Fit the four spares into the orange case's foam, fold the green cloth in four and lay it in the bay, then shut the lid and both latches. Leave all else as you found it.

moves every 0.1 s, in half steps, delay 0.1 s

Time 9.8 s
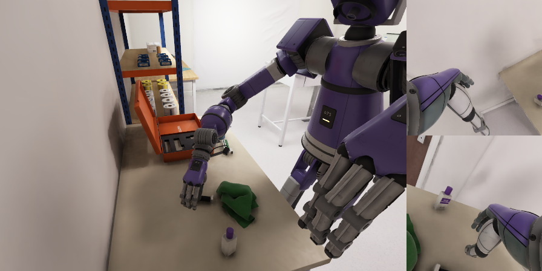C530 R493634372491596473469472409042t515518624i521575625m504575625r488576622e535580472 L542547291500600500593500538096t515512623i521394624m504394625r487393622e620548292

R499540507
R502536504
R501528502
R500516500
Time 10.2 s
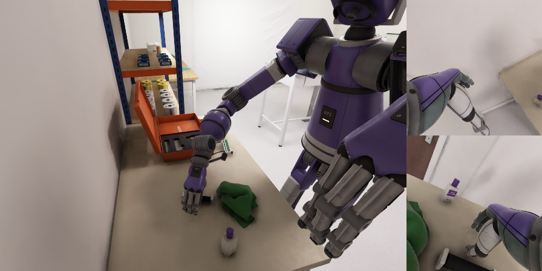C530 R493642373493596473474472408042t515518624i521575625m504575625r488576622e536581471 L542547291500600500593500538096t515512623i521394624m504394625r487393622e620548292

hold
hold
Rt499499501
hold
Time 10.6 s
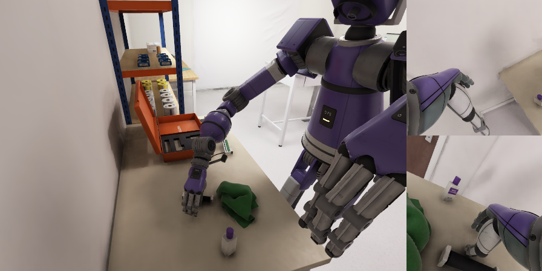C530 R493644374493596473474473408041t516519624i521575625m504575625r488576622e536581470 L542547291500600500593500538096t515512623i521394624m504394625r487393622e620548292

hold
R501476502
R501446511501498502500t498498500
R499430537499490503500t499499500
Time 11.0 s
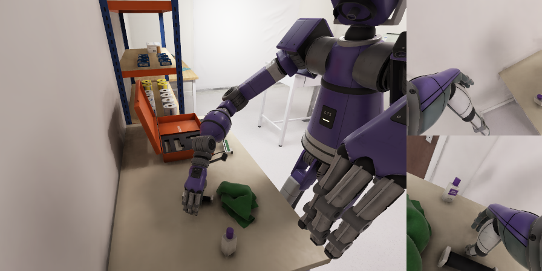C530 R494642374493596474474473407042t515518625i521575625m504575625r488576622e536581471 L542547291500600500593500538096t515512623i521394624m504394625r487393622e620548292

R500444565500482500500
R503474566499482498500t501501500
R506502551499486498500
R508512528
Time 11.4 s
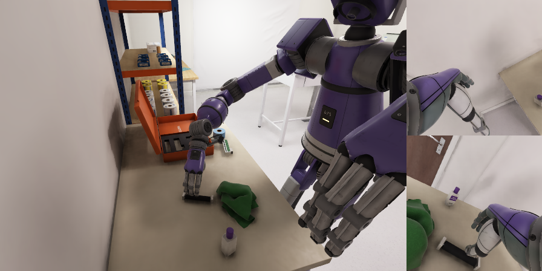C530 R494633385495596473484473405042t515518625i521575625m504575625r488576622e534574482 L542547291500600500593500538096t515512623i521394624m504394625r487393622e620548292

hold
R500500500
hold
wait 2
R502528499
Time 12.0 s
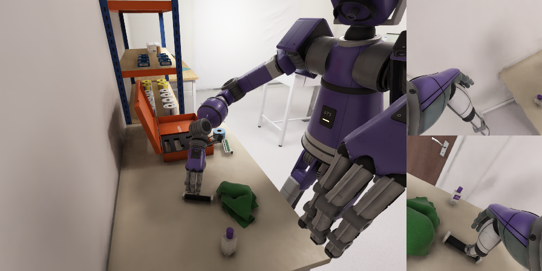C530 R494634388496596473486473405042t515518625i521575625m504575625r488576622e535575484 L542547291500600500593500538096t515512623i521394624m504394625r487393622e620548292

R502554499500498500500
R502562499
R497546499
R500528500
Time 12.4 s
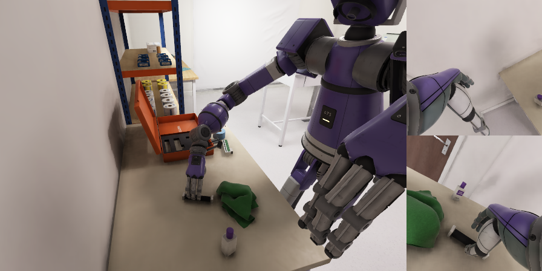C530 R495640387496596473486473405042t515518625i521575625m504575625r488576622e537579481 L542547291500600500593500538096t515512623i521394624m504394625r487393622e620548292

hold
hold
Rt500498500
hold
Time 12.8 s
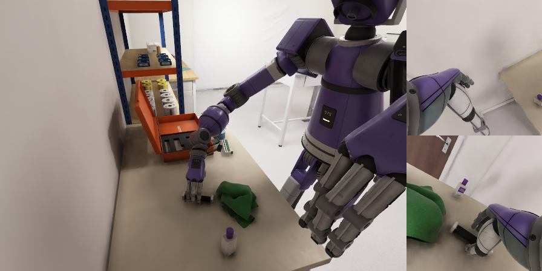C530 R494644387496596473486473405040t515520624i521575625m504575625r488576622e538580479 L542547291500600500593500538096t515512623i521394624m504394625r487393622e620548292

Rt500497500
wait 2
Rt500504501i500494500m500494500r500494500
Rt500510501i500489500m500489500r500489500
Rt500511500i500488500m500488500r500488500
Rt500512500i500489500m500489500r500489500
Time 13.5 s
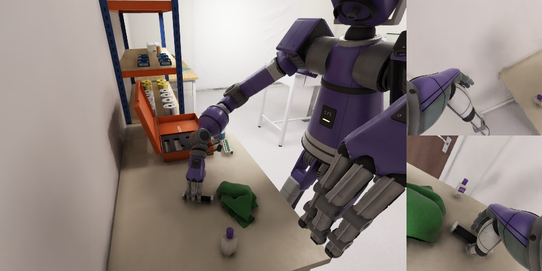C530 R494645388496596473486473405032t515523625i521570626m504570625r488570622e538580480 L542547291500600500593500538096t515512623i521394624m504394625r487393622e620548292

Rt500504500i500494500m500495500r500494500
Rt500500499i500499499m500500499r500494500
Rt500504498i500498499m500500499
Rt501509497i500495498m500498499r500498499
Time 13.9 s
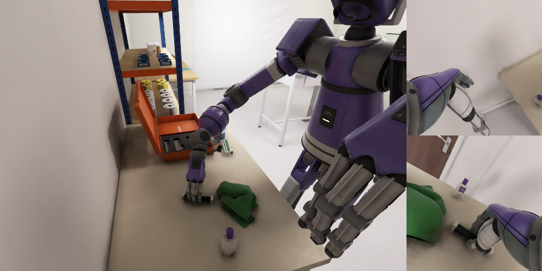C530 R494645387496596473486473405016t515530625i521561626m504562626r487560622e538580479 L542547291500600500593500538096t515512623i521394624m504394625r487393622e620548292

Rt501510497m500497499r500497499
Rt501510497i500494498m500497499
Rr500498499
R500502500r501497499
hold
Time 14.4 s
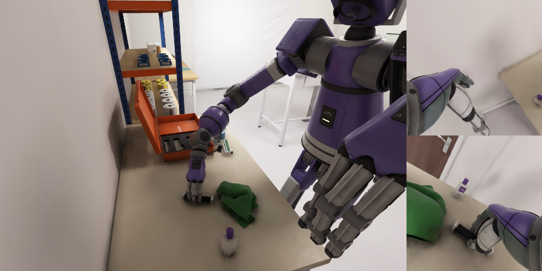C530 R495645387496596473487473405015t515531624i521561625m504561625r487559622e538581479 L542547291500600500593500538096t515512623i521394624m504394625r487393622e620548292

Rr500498499
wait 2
R497474506500504500500
R493446517500508500500
R482430534500516500500e488454554
R476438553500522500500e494452562
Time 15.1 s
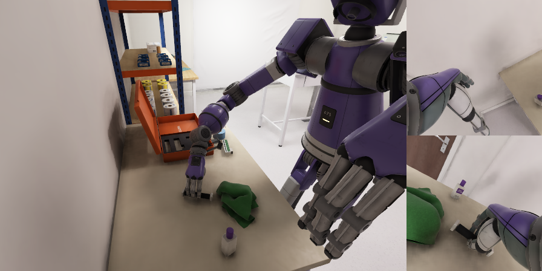C530 R494640389495596473484473405015t516531624i521561625m504561625r487559621e537578483 L542547291500600500593500538096t515512623i521394624m504394625r487393622e620548292

R464454573500530500500e506458564
R460476584499534498500e517470559
R454488594499536498500
R456494593500534500500
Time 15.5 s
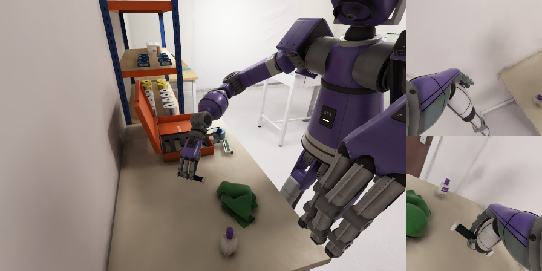C530 R487630403490596475465473410014t516531624i521561625m504561625r487559621e538569496 L542547291500600500593500538096t515512623i521394624m504394625r487393622e620548292

R452492595500536500500
R453492597500536500500
R454494594500536500500
R454494594501536502500
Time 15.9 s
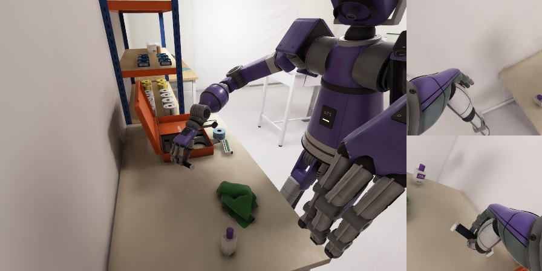C530 R478629420485596477446473421014t516531624i521561625m504561625r487559621e543565506 L542547291500600500593500538096t515512623i521394624m504394625r487393622e620548292

R452492595501536502500
R452492595500536500500
R452492595500536500500
R453494597502538499500t499509498m500497499r501499500
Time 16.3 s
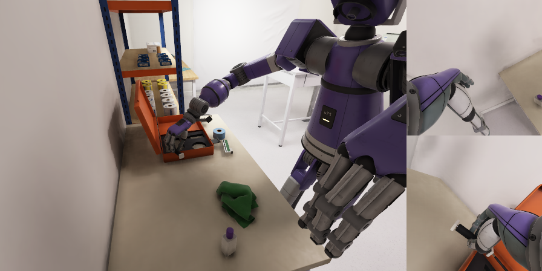C530 R468627440479596482428472437014t516531624i521561625m504561625r487559621e548563512 L542547291500600500593500538096t515512623i521394624m504394625r487393622e620548292

R453496592501536502500
R456502588501534502500
R461524577500530500500
R471546558502524499500
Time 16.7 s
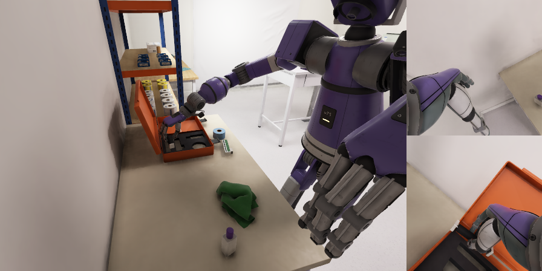C530 R458626460475596488414472458015t515531624i521561625m504560625r488559622e551563514 L542547291500600500593500538096t515512623i521394624m504394625r487393622e620548292

R483550532502516499500
R492542515501510502500
R497524504501504502500
hold
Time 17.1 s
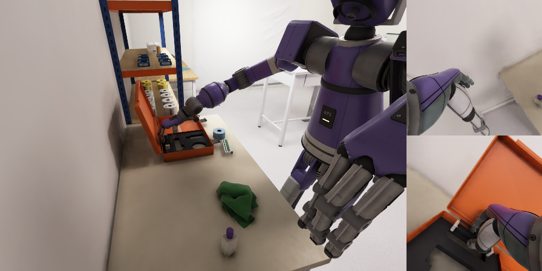C530 R453634470474596492408473471014t515531624i521561625m504560625r488559622e551569510 L542547291500600500593500538096t515512623i521394624m504394625r487393622e620548292

hold
hold
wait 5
R504506500500502500500
R506512499
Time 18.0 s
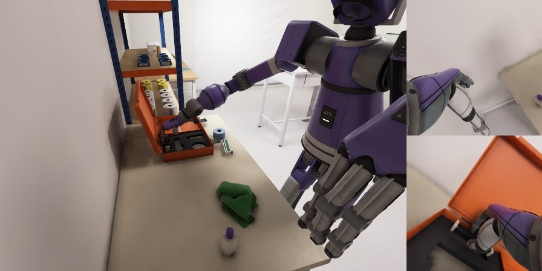C530 R453636470474596492408473472014t515531624i521561625m504560625r488559622e551570510 L542547291500600500593500538096t515512623i521394624m504394625r487393622e620548292

R504510500502502499500
R501502502
hold
hold
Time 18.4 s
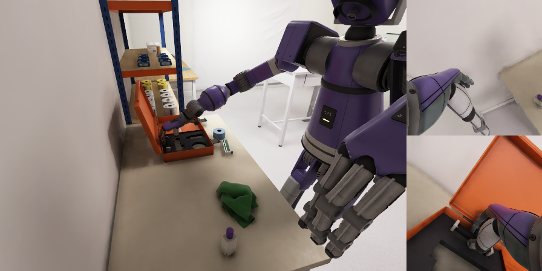C530 R454638470474596494408473473014t515532624i521561625m504560625r488559622e552571509 L542547291500600500593500538096t515512623i521394624m504394625r487393622e620548292

Rt500504499i499497499m500498499
Rt500499500i500499500m500499500r500499500
Ri500501500m500501500r500501500
Rt500498500i500501500m500502500r500502500
Rt500497500i500502500m500503500r500503500
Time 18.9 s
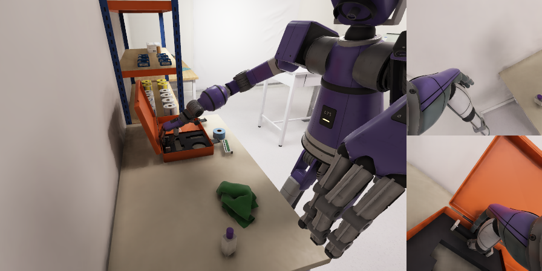C530 R454638471474596494408473473016t515531624i521562625m504561625r488559622e552571509 L542547291500600500593500538096t515512623i521394624m504394625r487393622e620548292

Rt500496500i500502500m500503500r500503500
Rm500503500
Rt500496501
Rt500496501m500503501
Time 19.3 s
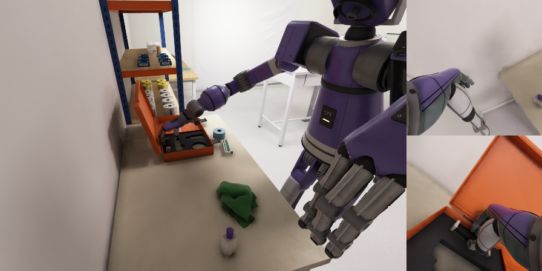C530 R454638471474596494408473473018t515530623i521564625m504562625r488562622e552571509 L542547291500600500593500538096t515512623i521394624m504394625r487393622e620548292

Rt499495501m500504501
hold
Rm500504501
Rt500495501
hold
Rm500504501
R501504497
R502502495
R505502493t500495501m500504502
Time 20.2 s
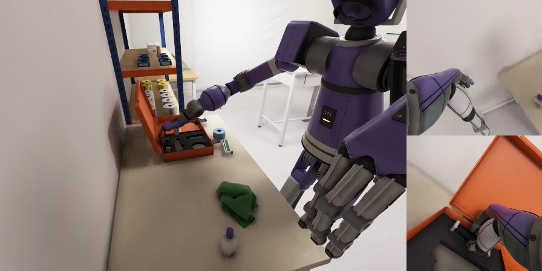C530 R454638470474596494408473473022t515528624i521565625m504565624r488563622e552571509 L542547291500600500593500538096t515512623i521394624m504394625r487393622e620548292

R507502492
R506502495
R506504495m500501500
Rm500499500
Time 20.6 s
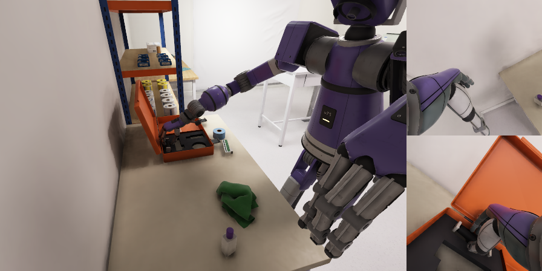C530 R455637470474596494408473473025t514527624i521565625m504567626r488563622e553572510 L542547291500600500593500538096t515512623i521394624m504394625r487393622e620548292

R505504497t502497501m500497499
R505502497t503497501
Rt504496501
hold
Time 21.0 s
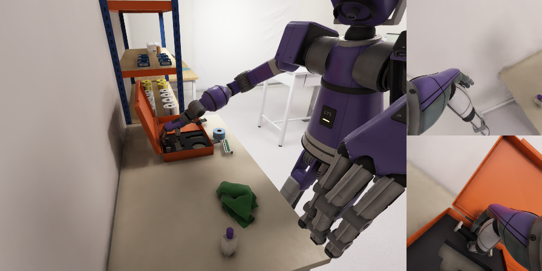C530 R456637469474596494408473473023t514527624i521565625m504565625r488563622e553572510 L542547291500600500593500538096t515512623i521394624m504394625r487393622e620548292

Rt503497500
Rt502498500
R503504496
R505502493
R508502489
R510504488
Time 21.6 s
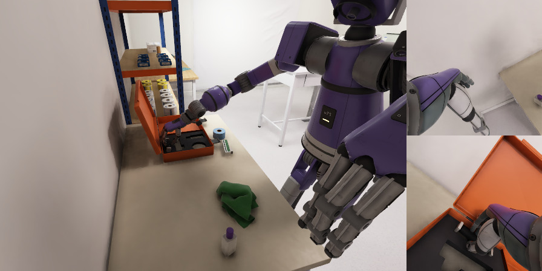C530 R456637469474596494408473473024t516526624i521565625m504565625r488563622e554572510 L542547291500600500593500538096t515512623i521394624m504394625r487393622e620548292

R508504489t501499501
R508504494
R507504496
R506504499t501498500
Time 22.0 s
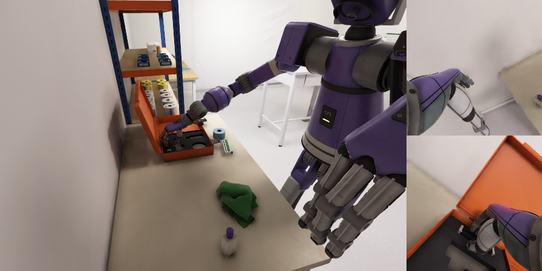C530 R458637467474596494408473473022t516528624i521565625m504565625r488563622e555573510 L542547291500600500593500538096t515512623i521394624m504394625r487393622e620548292

R504504500t500497500
hold
hold
R508472507t499493501i500503500m500503500r500504500
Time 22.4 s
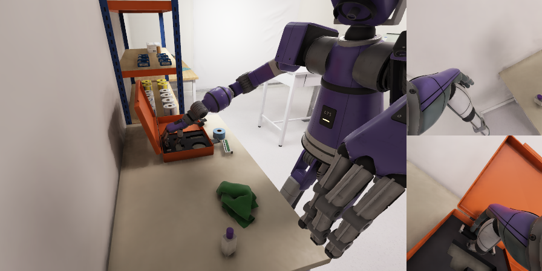C530 R459638466474596494408473473021t516529624i521565625m504565625r488563622e556573510 L542547291500600500593500538096t515512623i521394624m504394625r487393622e620548292

R521444514499504498500t499486501i500509500m500509500r500509500
R544434529500508496500t499484500i500514500m500514500r500515500e524438555
R570450543502512490500t500484500i500517500m500515500r500519500
R587470554501514488500t500485500i500518500m500517500r500515500
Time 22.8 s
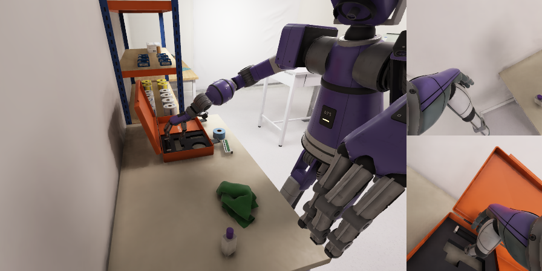C530 R465628471476597495406475477047t515514624i521576626m504576625r488575622e559567517 L542547291500600500593500538096t515512623i521394624m504394625r487393622e620548292

R590492555500514487500t500484500i500518500m500518500r500519499e532406553
R576500546501510488500t500484500i500517500m500519500r500518499
R560502532500508491500t500487499m500516500r500517500e517440523
R548500527501508493500t500492499i500506499r500510500e532476517
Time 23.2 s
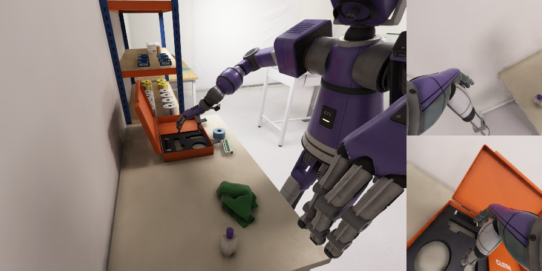C530 R482626481483598497403483485091t515494624i521600626m504599626r488599622e566549528 L542547291500600500593500538096t515512623i521394624m504394625r487393622e620548292

R552500531500508491500i500503499e554502517
R570502543501510488500
R585500555502512487500e606520517 Le500500500
R596500563502514487500e627532506
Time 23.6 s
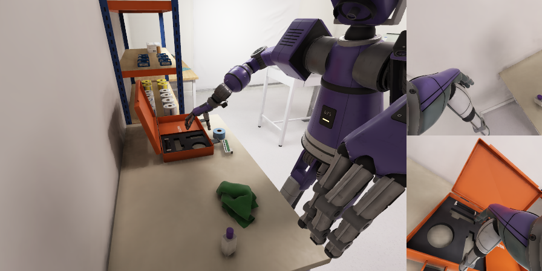C530 R495625489489599498401489492096t515489623i521603625m504606626r488606622e577547532 L542547291500600500593500538096t515512623i521394624m504394625r487393622e620548292

R595500561502516487500e631536495
R590508557502516487500e622536484
R582518550501512488500e603538473
R555532532500506491500e565538473
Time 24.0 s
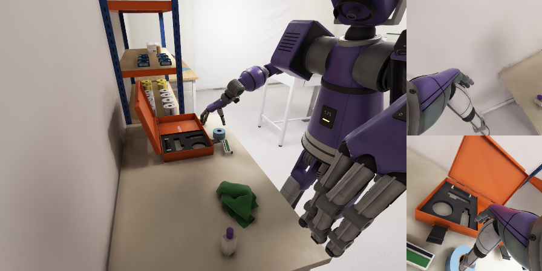C530 R513626500496600500400496501096t515489623i521603625m504606626r488606622e603554531 L542547291500600500593500538096t515512623i521394624m504394625r487393622e620548292

R526534516
R507524505
R501510502
hold
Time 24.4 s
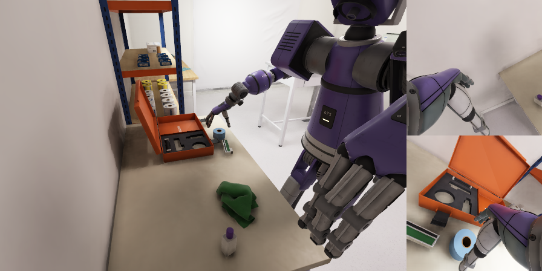C530 R520632504500600500400500504096t515488623i521603625m504606626r488606622e612559528 L542547291500600500593500538096t515512623i521394624m504394625r487393622e620548292

hold
hold
R500502500
R503520496501502502500
R506540495
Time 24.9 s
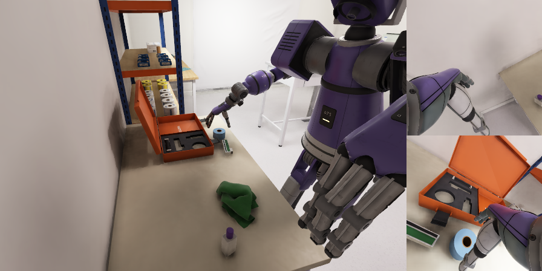C530 R521632504500600500400500504096t515488623i521603625m504606626r488606622e612560528 L542547291500600500593500538096t515512623i521394624m504394625r487393622e620548292

R504544495
R502536499
R500522500
hold
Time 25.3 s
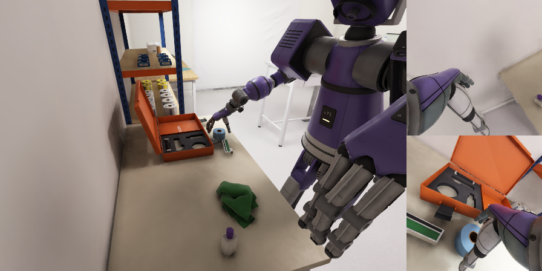C530 R521640504500600500400500505096t515489623i521603625m504606626r488606622e612565525 L542547291500600500593500538096t515512623i521394624m504394625r487393622e620548292

R500500500
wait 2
Rt500509501i500496500m500495500r500495500
Rt500515501i500490500m500489500r500489500
Rt500514501m500489500r500488500
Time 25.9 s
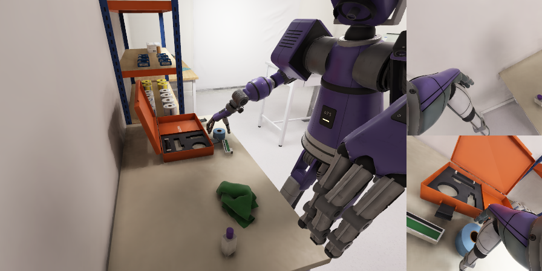C530 R521641504500600500400500505096t515491624i521601626m504605626r488604622e612566525 L542547291500600500593500538096t515512623i521394624m504394625r487393622e620548292

Rt500512500i500494499m500489500r500488500
Rt500505500i500493499m500488500r500489500
Rt499500500i500496500m500495500r500495500
Rt500498500i500496500m500495500r500496500
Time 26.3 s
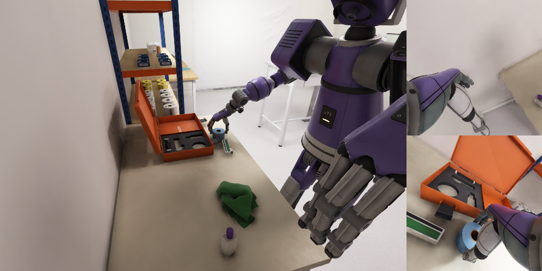C530 R521641504500600500400500505069t515506624i521590626m504589626r488588622e612566525 L542547291500600500593500538096t515512623i521394624m504394625r487393622e620548292

Rt500505500m500499500r500497500
Rt501517499i500493500m500496499
Rt501527498i499488500m500494499
Rt501527497i499486499m500491499
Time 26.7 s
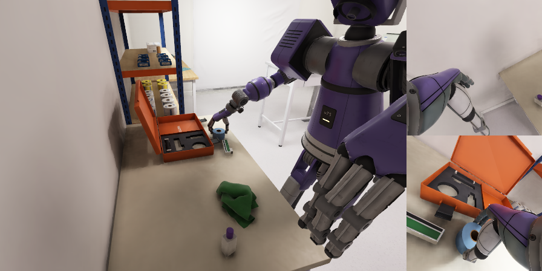C530 R521641504500600500400500505064t515508624i521587626m504587625r488584622e612566525 L542547291500600500593500538096t515512623i521394624m504394625r487393622e620548292

Rt501523497i499485499r500498500
Rt501519498i500486499
Rt501517499i500489500
Rt500516499i500490500m501493499
Rt500514499i500492500
Ri500491500m501494499
Rt500513499
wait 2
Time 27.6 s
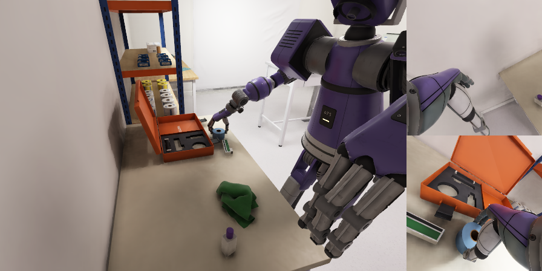C530 R521641504500600500400500505064t515508625i522587626m504587625r488582622e612566525 L542547291500600500593500538096t515512623i521394624m504394625r487393622e620548292

R495472496500502500500
R489444488500504500500t501513499i499492499
R478428471500512500500
R466434457500518500500i499493500
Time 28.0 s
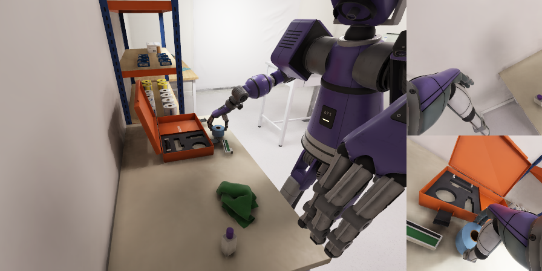C530 R520634502500600500400500507064t515507624i521586625m504586625r488582622e612564525 L542547291500600500593500538096t515512623i521394624m504394625r487393622e620548292

R452452444500526500500i499494500m500495499e441540490
R442470433500534500500t501511500m500496500e415552484
R438478429500536500500e399560471
R436482425500536500500t500510500i500494500e390562458
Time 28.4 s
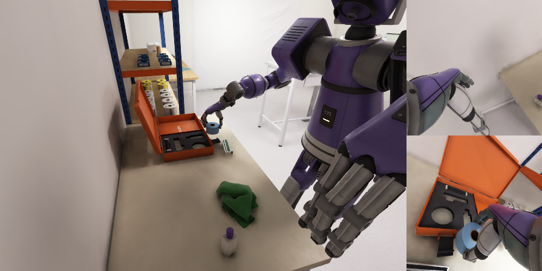C530 R510625490500600500404500528064t515508624i521587625m504587625r488582622e601572523 L542547291500600500593500538096t515512623i521394624m504394625r487393622e620548292

R440488428500536500500e393558446
R442492431500536500500t500511499
R448514439500530500500t500512499i500493500
R459538452500520500500m500495499
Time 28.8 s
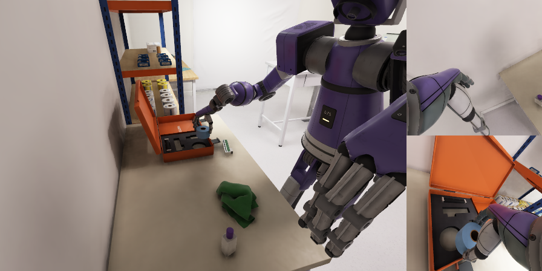C530 R497623475500600500414500551064t515508624i521587625m504587626r488582622e580584512 L542547291500600500593500538096t515512623i521394624m504394625r487393622e620548292

R475546470498510501500t500511500
R490536485499504503500t500510500i499494500
R498520496m500496500
R499508498t500510500i500495500
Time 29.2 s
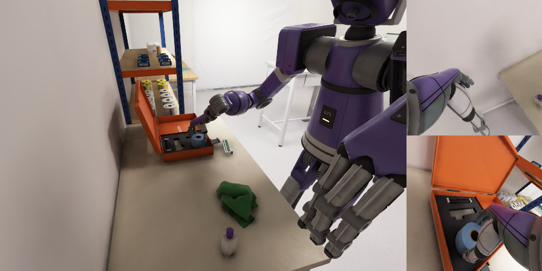C530 R493631470500600500418500557064t515507624i521586625m504586625r488582622e573591502 L542547291500600500593500538096t515512623i521394624m504394625r487393622e620548292

hold
hold
Rt500511499i499494500
hold
Rm501495499
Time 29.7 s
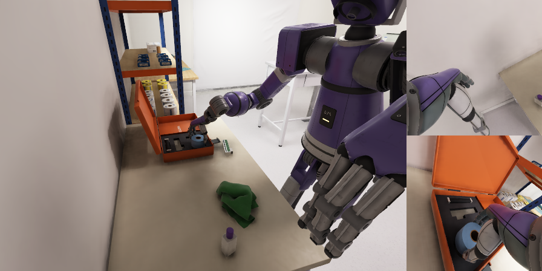C530 R493632469499600500418499557064t515507624i521586625m504587626r488582622e573591502 L542547291500600500593500538096t515512623i521394624m504394625r487393622e620548292

Rt500511500i500494500
Rt500510500m501496499
Rt500509500i500495500
hold
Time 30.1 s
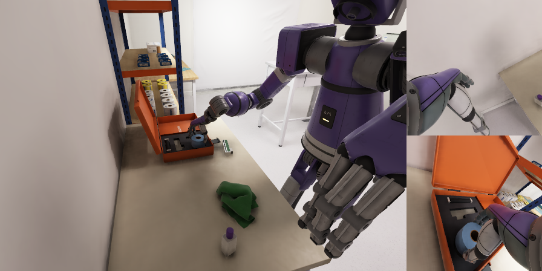C530 R493632469499600500418499557064t515507624i521586625m504586625r488582622e573591502 L542547291500600500593500538096t515512623i521394624m504394625r487393622e620548292

Rm500496500
Rt500510500
R501504502501502497500
R502510504504502495500
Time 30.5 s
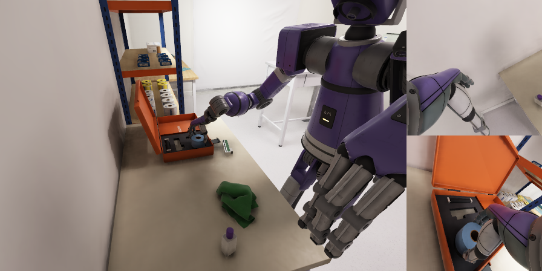C530 R493632470499600500418499557064t515507624i521587625m504587625r488582622e573591502 L542547291500600500593500538096t515512623i521394624m504394625r487393622e620548292

R503514501
R502512499t500511500i500494500
R500508500
Ri499494500
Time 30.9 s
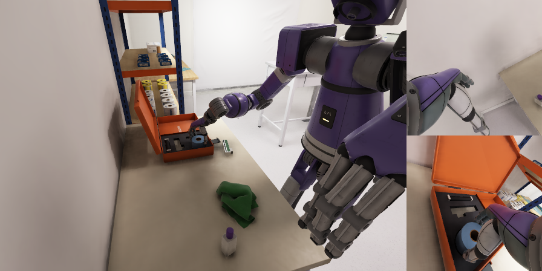C530 R493634470501600502418499558064t515507624i522586625m504587625r488582622e573592501 L542547291500600500593500538096t515512623i521394624m504394625r487393622e620548292

hold
Rt501512499i499493500m500495499
R501502502t501513499
hold
Rt500512500i499494500m500496500
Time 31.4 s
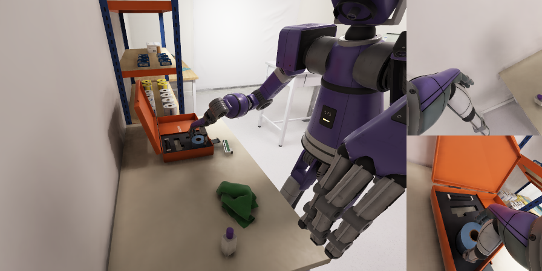C530 R493634470501600502418499558064t515507624i521586625m504586625r488582622e573592501 L542547291500600500593500538096t515512623i521394624m504394625r487393622e620548292

R500510500t500511500
R500518500t500510500
R501516502t500511500
Rt500513499
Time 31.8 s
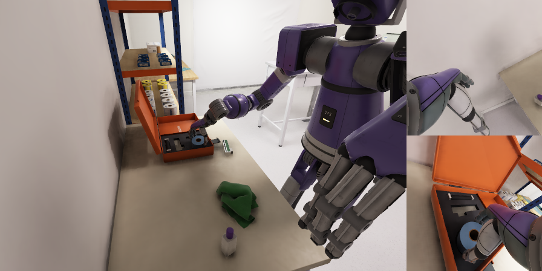C530 R493636470501600502418499558065t515507624i521586625m504586625r488582622e574592500 L542547291500600500593500538096t515512623i521394624m504394625r487393622e620548292

Rt500514499
Ri500494500
Rt500511500i500496500m500497500
Rt500503500i500499500m500499500
Rt500499500i500501500m500501500r500501500
Rt500499500i500501500r500502500
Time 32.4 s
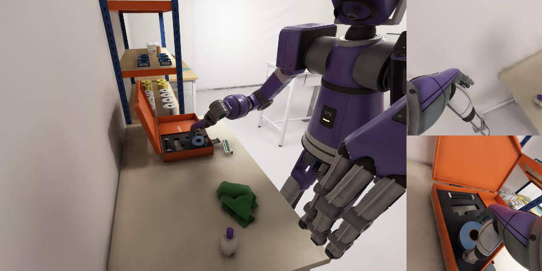C530 R493636470501600502418499558066t516506624i521586625m504586625r488582622e574592500 L542547291500600500593500538096t515512623i521394624m504394625r487393622e620548292

Rt500498500i500502500m500502500r500503500
Rt500498500i500503500m500503500r500503500
Rt500495500i500506500m500506500r500507500
Rt500495500i500506500m500506500r500510500
hold
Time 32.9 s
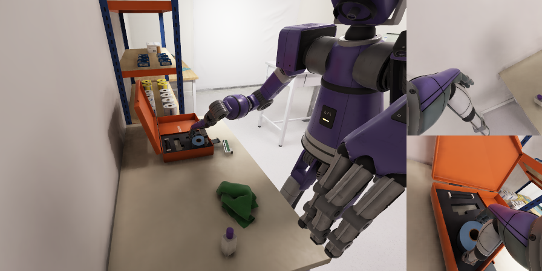C530 R493637470501600502419500558073t515502624i521590625m504590625r488586622e574592500 L542547291500600500593500538096t515512623i521394624m504394625r487393622e620548292

Rt500499500
hold
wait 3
Rt500507500i500495500m501495500r500495500
hold
